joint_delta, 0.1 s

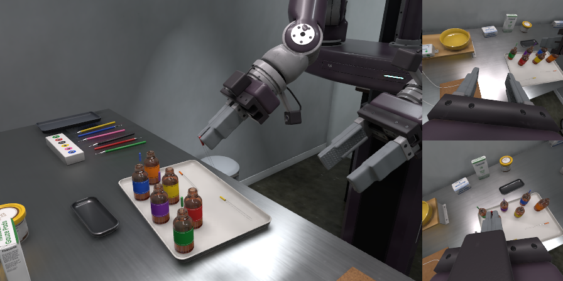R joints -30 53 2 90 83 -34 -47, 626 -7 1023, 74 -21 -64, -28 -96 -1, 3. L joints 14 21 41 98 -49 -40 -164, 555 199 1026, 75 -32 -59, -41 -91 -3, 60. Torso joints 790. Camera 961 411 1252, -58 -71 -40, -77 63 -1

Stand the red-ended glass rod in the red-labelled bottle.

R497501505498479487520497
